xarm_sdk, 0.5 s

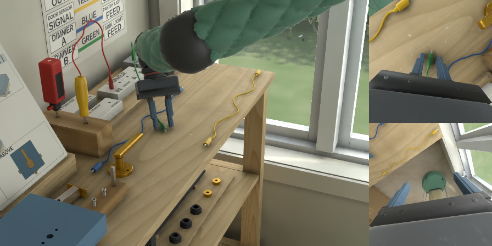R 637 -68 341, 0 0 -100, 0 -100 0, 110. L 753 329 18, -43 26 -87, 53 85 0, 30. Camera -252 1356 795, 59 -65 -48, -75 -66 -2
right.set_servo_cartesian([637.0, -67.9, 340.8, 179.9, 0.1, -0.1])
right.set_gripper_position(850)
left.set_servo_cartesian([752.5, 328.6, 17.6, -179.8, -30.0, 147.8])
left.set_gripper_position(229)

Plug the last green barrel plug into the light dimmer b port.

right.set_servo_cartesian([637.2, -67.9, 340.7, 179.9, 0.1, -0.1])
left.set_servo_cartesian([752.6, 328.0, 16.7, -179.8, -30.0, 147.9])
left.set_gripper_position(22)
